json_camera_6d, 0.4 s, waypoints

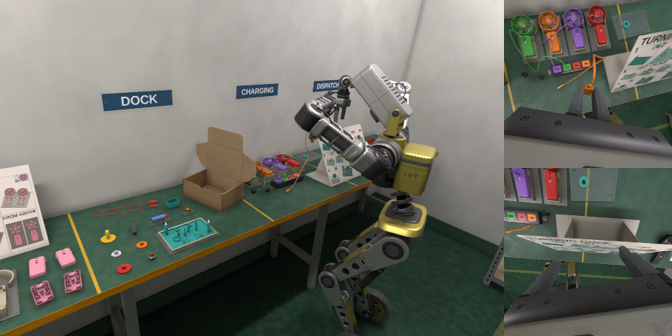R 493 -277 1698, -5 92 40, 56 -30 77, 110. L 301 -156 1479, -15 65 75, 97 -5 24, 16. Base. Camera 1507, 5 -92 -40
{"right": {"position": [0.493, -0.277, 1.698], "rotation": [-0.825, -0.262, 0.500, 0.562, -0.303, 0.769], "gripper": 0.110}, "left": {"position": [0.301, -0.156, 1.479], "rotation": [-0.187, -0.761, 0.621, 0.970, -0.046, 0.237], "gripper": 0.016}, "base": [0.000, 0.000, 0.000]}

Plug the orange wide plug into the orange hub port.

{"right": {"position": [0.492, -0.277, 1.698], "rotation": [-0.825, -0.262, 0.500, 0.562, -0.302, 0.770], "gripper": 0.110}, "left": {"position": [0.305, -0.115, 1.574], "rotation": [-0.296, -0.867, 0.400, 0.907, -0.123, 0.403], "gripper": 0.000}, "base": [0.000, 0.000, 0.000]}
